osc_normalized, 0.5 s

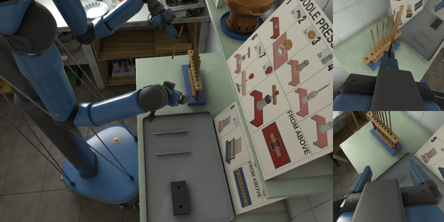R 425 -171 237, 46 54 -70, 77 -64 1, 94. L 503 117 247, 40 -69 -60, -88 -48 -4, 4. Base. Camera 278 -732 978, 11 55 -83, 97 -23 -2

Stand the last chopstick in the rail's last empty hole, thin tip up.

[0.000, 0.000, 0.000, 0.000, 0.000, 0.000, -1.00, 0.315, 0.039, 0.306, -0.381, -0.179, 0.201, 1.00, 0.000, 0.000, 0.000]
